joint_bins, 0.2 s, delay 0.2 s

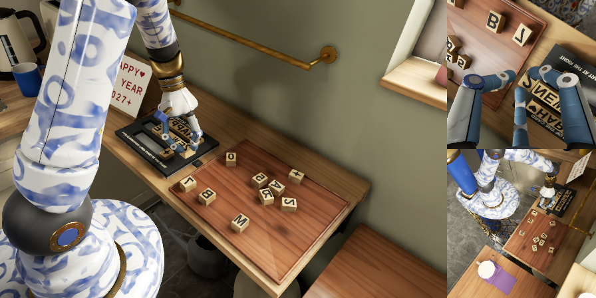R joints -1 26 34 114 -34 62 -33, 417 115 89, -1 -34 -94, 3 94 -34, 26, tips 0 -18 144, 21 9 146, -20 9 146. Torso joints 583. Base. Camera 20 -359 605, 57 51 -65, 69 -72 4

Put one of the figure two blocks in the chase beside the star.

114 137 129 120 126 132 139 20 128 128 128 128 128 128 128 128 128 128 128 128 128
